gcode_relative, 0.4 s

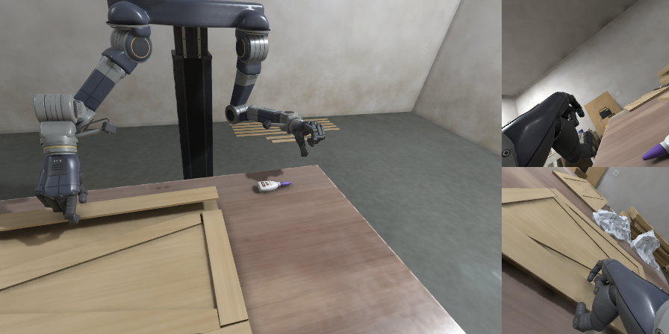R 574 -332 42, 1 -1 -100, 100 1 1, 27, tips 17 18 108, 16 76 108, 6 44 63, -10 43 57, -22 42 52. L 507 286 105, 89 -7 -45, -46 0 -89, 17, tips 17 -25 107, 17 -70 107, 6 -43 74, -10 -40 66, -21 -39 60. Camera 1094 -105 490, -78 27 -56, 28 96 7

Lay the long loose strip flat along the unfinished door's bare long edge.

T1 G91 G1 X0.4 Y0.1 Z-5.2 A0.0 B0.0 C0.0 S12.7
T2 G91 G1 X0.0 Y0.0 Z0.0 A0.0 B0.0 C0.0 S17.4
